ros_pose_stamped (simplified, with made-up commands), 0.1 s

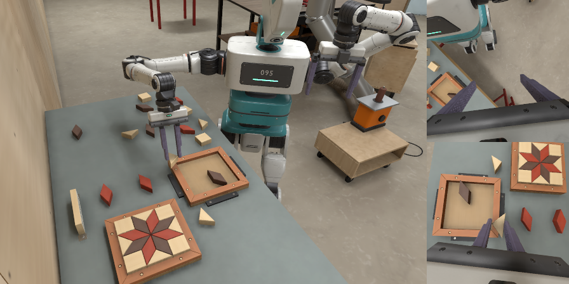R 462 -319 949, 31 15 -94, 44 -90 0, 35. L 316 198 1171, 0 0 -100, 0 100 0, 128. Base. Camera 1266 -131 1657, -79 -5 -62, -9 99 4
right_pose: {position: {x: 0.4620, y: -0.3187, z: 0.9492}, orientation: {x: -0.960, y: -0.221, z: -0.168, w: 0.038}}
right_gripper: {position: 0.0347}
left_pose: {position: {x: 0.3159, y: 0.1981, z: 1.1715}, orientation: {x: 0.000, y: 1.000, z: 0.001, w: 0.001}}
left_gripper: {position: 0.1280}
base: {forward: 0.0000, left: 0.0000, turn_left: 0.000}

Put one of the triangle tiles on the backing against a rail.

right_pose: {position: {x: 0.4888, y: -0.2752, z: 0.9467}, orientation: {x: -0.951, y: -0.254, z: -0.170, w: 0.045}}
right_gripper: {position: 0.0249}
left_pose: {position: {x: 0.3157, y: 0.1982, z: 1.1716}, orientation: {x: 0.000, y: 1.000, z: 0.000, w: 0.000}}
base: {forward: -0.0001, left: 0.0000, turn_left: 0.000}
